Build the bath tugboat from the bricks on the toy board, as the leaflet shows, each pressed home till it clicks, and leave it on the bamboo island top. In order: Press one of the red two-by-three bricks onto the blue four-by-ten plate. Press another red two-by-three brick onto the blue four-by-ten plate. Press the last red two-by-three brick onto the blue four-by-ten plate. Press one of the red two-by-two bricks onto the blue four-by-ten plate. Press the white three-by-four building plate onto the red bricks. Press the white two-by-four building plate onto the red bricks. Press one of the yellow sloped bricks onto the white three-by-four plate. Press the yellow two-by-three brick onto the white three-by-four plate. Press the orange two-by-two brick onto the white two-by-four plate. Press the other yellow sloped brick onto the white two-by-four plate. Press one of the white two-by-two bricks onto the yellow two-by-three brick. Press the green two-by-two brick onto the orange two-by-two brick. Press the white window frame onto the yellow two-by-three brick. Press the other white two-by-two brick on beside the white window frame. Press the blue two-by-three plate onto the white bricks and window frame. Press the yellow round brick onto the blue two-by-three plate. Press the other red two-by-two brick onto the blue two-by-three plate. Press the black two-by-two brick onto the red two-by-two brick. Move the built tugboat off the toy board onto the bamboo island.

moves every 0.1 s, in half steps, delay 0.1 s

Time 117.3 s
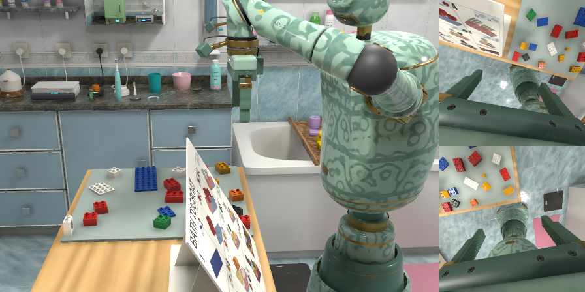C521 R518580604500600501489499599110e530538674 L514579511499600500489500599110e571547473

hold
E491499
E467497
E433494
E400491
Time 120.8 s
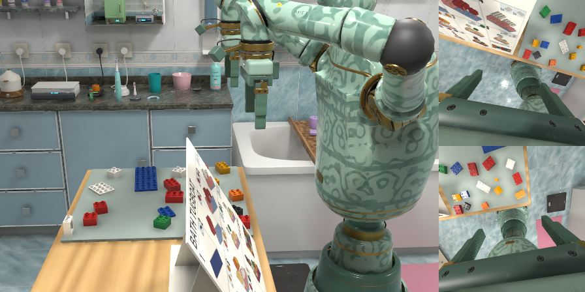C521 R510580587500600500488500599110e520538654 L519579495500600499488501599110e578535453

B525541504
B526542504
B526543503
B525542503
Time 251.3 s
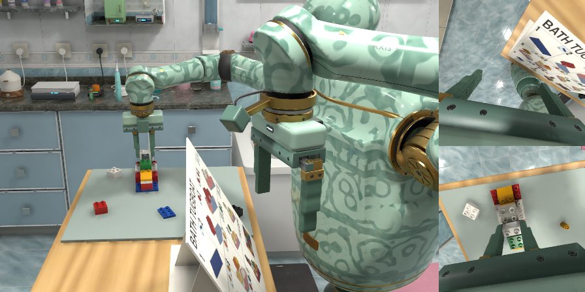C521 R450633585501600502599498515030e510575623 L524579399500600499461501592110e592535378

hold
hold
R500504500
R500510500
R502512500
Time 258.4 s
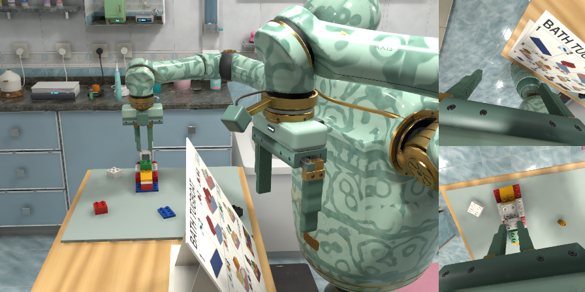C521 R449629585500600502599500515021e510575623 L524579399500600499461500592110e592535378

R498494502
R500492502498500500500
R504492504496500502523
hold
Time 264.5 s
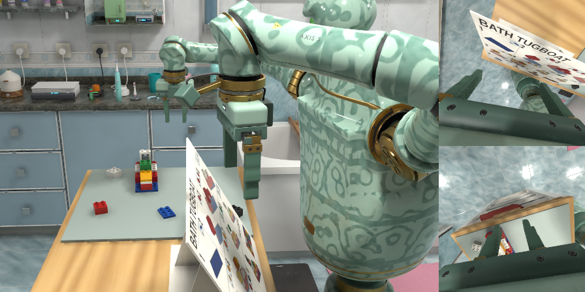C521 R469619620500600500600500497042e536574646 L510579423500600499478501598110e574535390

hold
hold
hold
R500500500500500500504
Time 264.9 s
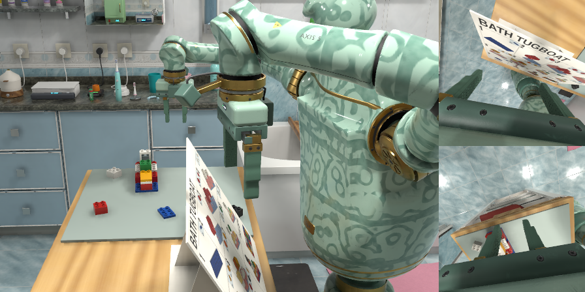C521 R469619620500600500600500497042e536574646 L510579423500600499478500598110e574535390

R487502491500506500500
R470504481500512500500
R445508465500520500500
R423512450501530502500
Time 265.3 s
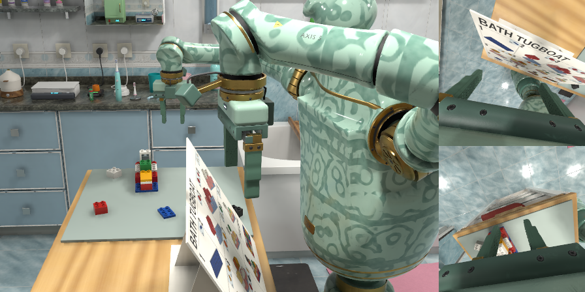C521 R465620617500600500600500491046e529572643 L510579423500600499478501598110e574535390

R413518445501534502500
R410526443501534502500
R412536443501534502500
R412546443501536502500
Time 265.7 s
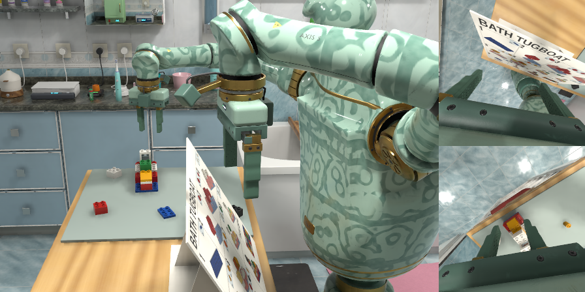C521 R446624605501600500594499467046e510571630 L510579423500600499478501598110e574535390

R413560445501534502500
R418570447501532502500
R435570459501526504500
R460558473499516504500
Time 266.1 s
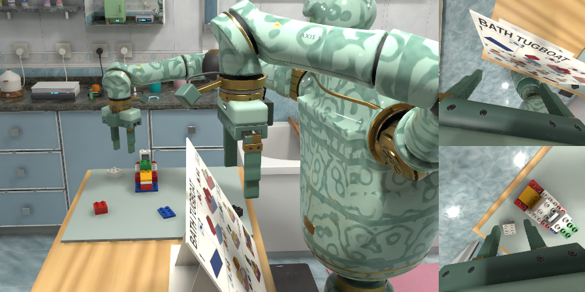C521 R428637594502600500583499445046e495578613 L510579423500600499478501598110e574535390

R480534489
R495510497501502502500
hold
hold
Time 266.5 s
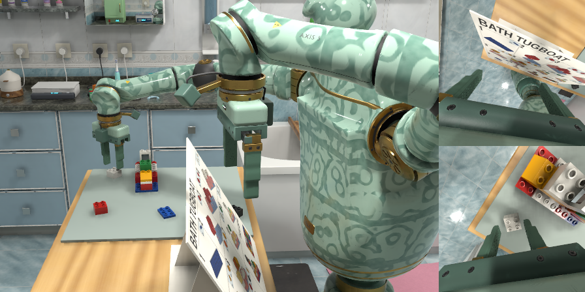C521 R424644591501600500581500441046e493580609 L510579423500600499478501598110e574535390

hold
R501500502
R501500502
R501500504
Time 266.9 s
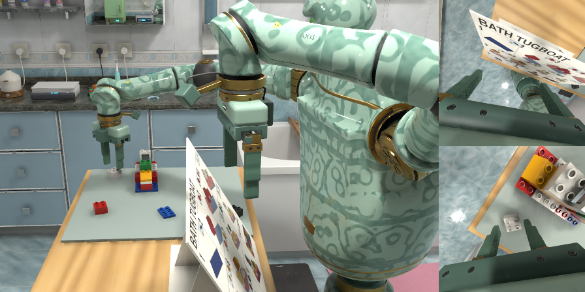C521 R424644592500600500581500441046e494580609 L510579423500600499478500598110e574535390

hold
hold
hold
R503510497
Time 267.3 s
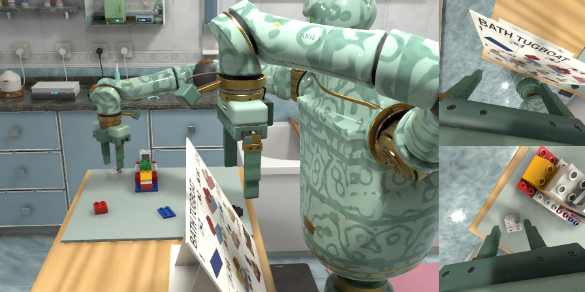C521 R424644592500600500581500441046e494580609 L510579423500600499478500598110e574535390

R505520495
R503522495
R501516498
R502512499
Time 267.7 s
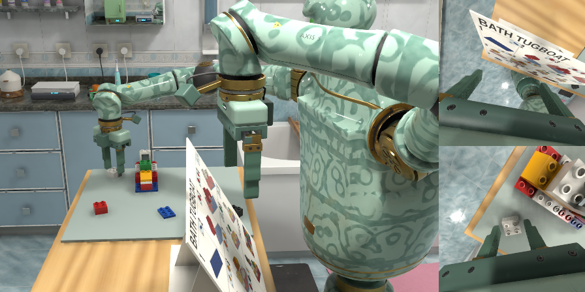C521 R425648591500600500581500441046e494582609 L510579423500600499478500598110e574535390

R501508502500500500474
hold
hold
hold
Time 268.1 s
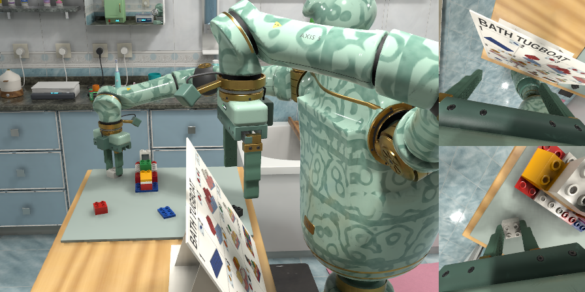C521 R424649591500600500581500441030e494583609 L510579423500600499478500598110e574535390

R502496499
R502478499
R502456499
R508438500500492500500
R520428499500480500500
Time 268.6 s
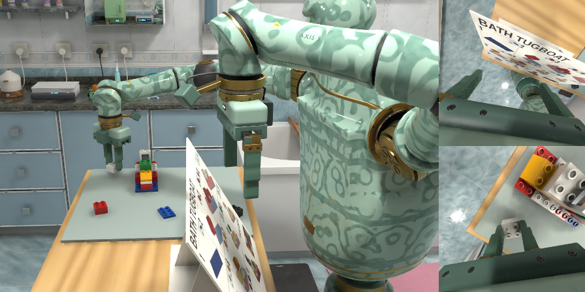C521 R425641591500600500582500443030e494579611 L510579423500600499478500598110e574535390

R537424500500466500500
R552424503499452498500
R561434502499444498500
R562444500499444498500
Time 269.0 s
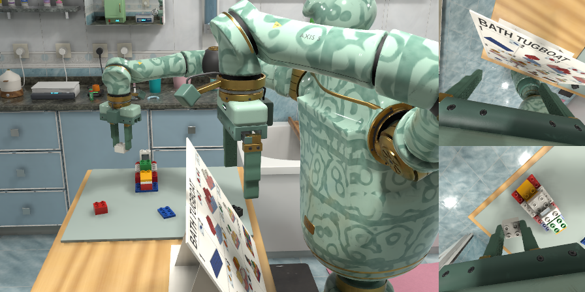C521 R435626591499600500596501472030e502571621 L510579423500600500478500598110e574535390

R562464500499444498500
R558486501499446496500
R546504500499458496500
R529512501499472498500
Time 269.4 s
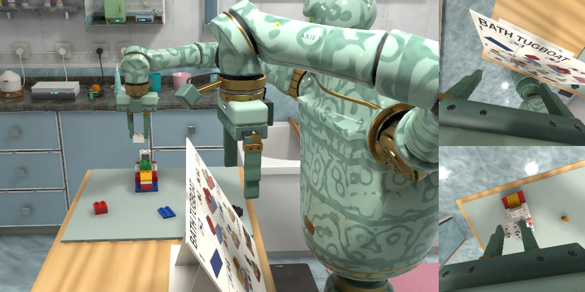C521 R447622591500600500600500509030e509569629 L510579423500600500478500598110e574535390

R515516500
R506516500500496500500
hold
hold
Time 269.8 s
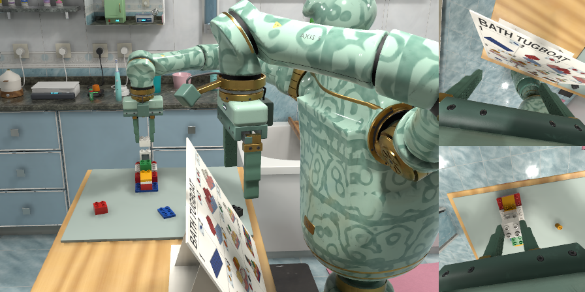C521 R449625592500600500599500515030e510570630 L510579423500600499478500598110e574535390

hold
hold
R500500500
hold
R501498498
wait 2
